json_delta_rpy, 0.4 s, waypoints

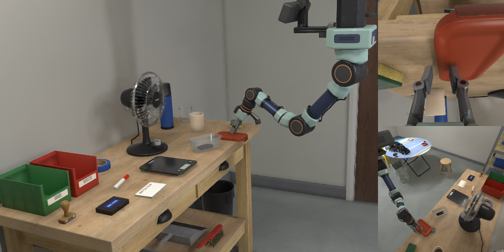R 610 -159 852, 52 0 -86, 0 100 0, 30. Base. Camera -330 2019 1574, 47 -84 -28, -88 -47 -6

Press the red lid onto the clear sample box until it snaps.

{"arm": {"position": {"x": -1.4, "y": -0.3, "z": -3.5}, "rotation": {"roll": -0.1, "pitch": 0.2, "yaw": 0.0}, "grip": 0.08}, "base": {"forward": 0.0, "left": 0.3, "turn_left": 0.0}}
